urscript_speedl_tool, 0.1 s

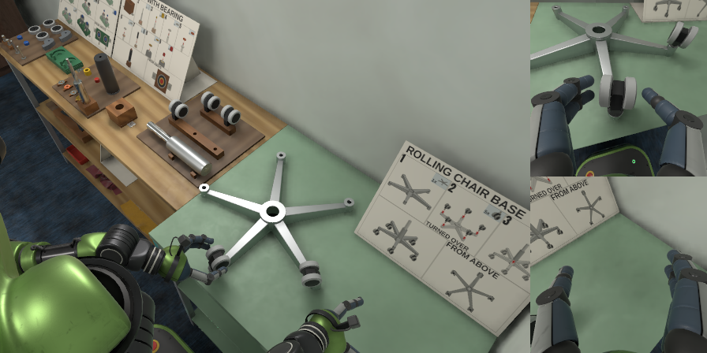R 202 889 281, 81 57 12, 15 0 -99, 126, tips 0 -75 146, 12 74 147, -12 74 147. L -139 947 494, 72 54 42, 51 0 -86, 67, tips 0 42 145, 12 -42 147, -12 -42 147. Base. Camera 1033, -1 78 62, 100 1 0

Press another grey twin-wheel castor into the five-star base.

speedl(in_tool([0.000, 0.000, 0.000, 0.00, 0.00, 0.00]), a=5) # right
rq_move(0) # right
set_thumb([0.000, 0.000, 0.000]) # right
set_index([0.000, 0.000, 0.000]) # right
set_middle([0.000, 0.000, 0.000]) # right
speedl(in_tool([0.120, -0.079, -0.081, 0.07, 0.01, -0.06]), a=5) # left
rq_move(94) # left
set_thumb([0.000, 0.000, 0.000]) # left
set_index([0.000, 0.000, 0.000]) # left
set_middle([0.000, 0.000, 0.000]) # left
set_base([0.000, 0.000, 0.00])
